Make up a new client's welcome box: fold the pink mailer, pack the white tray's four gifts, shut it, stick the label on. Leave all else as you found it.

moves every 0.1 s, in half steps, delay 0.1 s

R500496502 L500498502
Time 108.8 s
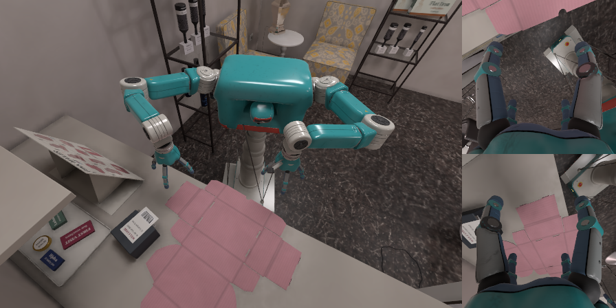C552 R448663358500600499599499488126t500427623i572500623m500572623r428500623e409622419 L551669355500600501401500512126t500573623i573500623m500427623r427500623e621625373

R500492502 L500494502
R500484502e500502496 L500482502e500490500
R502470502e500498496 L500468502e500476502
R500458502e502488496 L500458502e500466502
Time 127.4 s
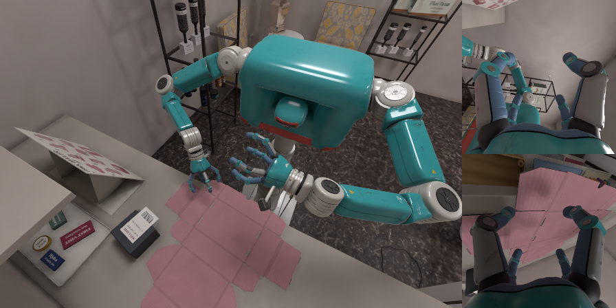C552 R477693358526582449537443427095t500446623i555500623m500555623r445500623e432640451 L508606328413491548461454420095t500554623i554500624m500446624r446500624e626622306

L496514402589452494500
L504542404587454486500
L512568412586456480500e518550523
L521592425583460475500e519552526
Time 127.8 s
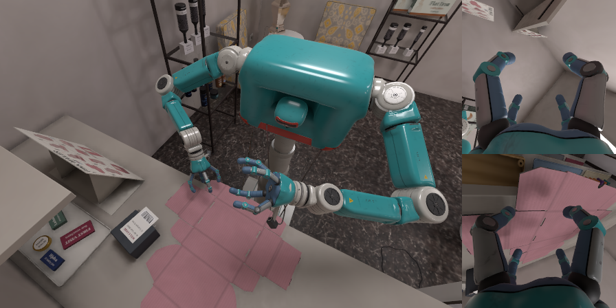C552 R477693358526582449537443427095t500446623i555500623m500555623r445500623e433640451 L507606310403476507491507401095t500554623i554500624m500446624r446500624e630633310

L529614446580468468500e518550527
L535624467575472463500e518544527
L543628483570476461500e519538526
L550622498563480460500e519534526
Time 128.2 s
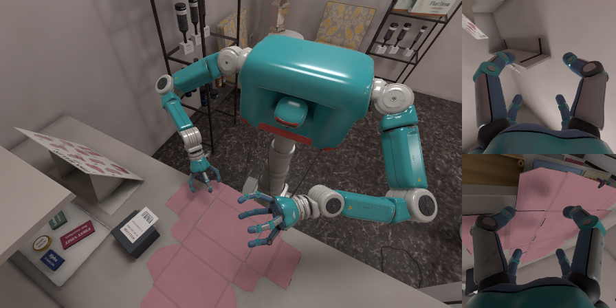C552 R477693358526582449537443427095t500446623i555500623m500555623r445500623e432640451 L513632294405509471528565429095t500554623i554500624m500446624r446500624e634643316

L556618510558484458500e519530524
L557606525550488460500e518526523
L557594534546492462500e517524521
L556582542542496464500e514522520
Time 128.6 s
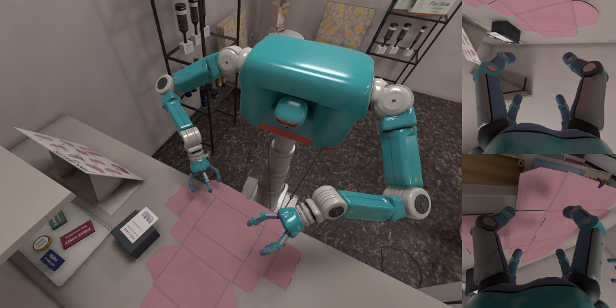C552 R477693358526582449537443427095t500446623i555500623m500555623r445500623e432640451 L525659296417549472556576466095t500554623i554500624m500446624r446500624e638650321

L553566545538500468500e513518518
L549556545533502473500e512514516
L544544541528502475500e512512514
L538534537523504480500e508512512
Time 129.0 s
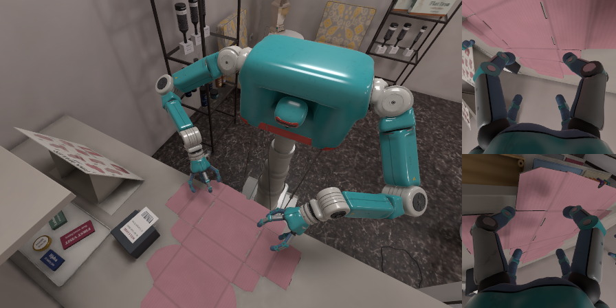C552 R477693358526582449537443427095t500446623i555500623m500555623r445500623e432640451 L537675306432572489573567488095t500554623i554500624m500446624r446500624e642654325

L531524532519504484500e507510510
L523516524513502489500e505506506
L514508515507502492500e502502504
L508502507
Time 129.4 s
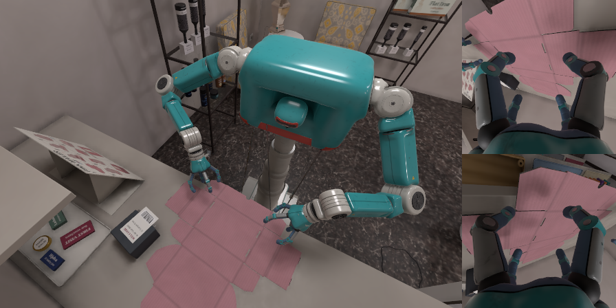C552 R477693358526582449537443427095t500446623i555500623m500555623r445500623e432640451 L544682313441581501581559495095t500554623i554500624m500446624r446500624e643656328

hold
L501498502
hold
hold
Re509514505
